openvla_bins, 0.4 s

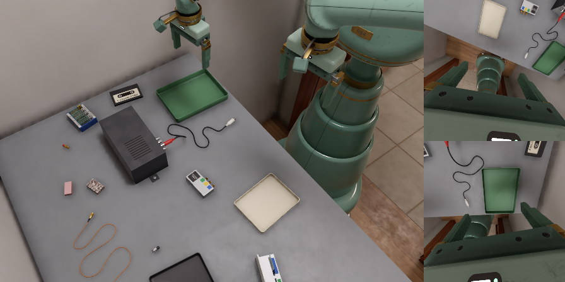R -60 -252 1068, 0 57 82, -70 -58 41, 110. L 205 -119 817, 0 57 82, -70 -58 41, 110. Base. Camera 947, 0 -57 -82

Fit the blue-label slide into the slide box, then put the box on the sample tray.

128 128 128 128 128 128 255 129 145 152 128 128 128 255 128 128 128
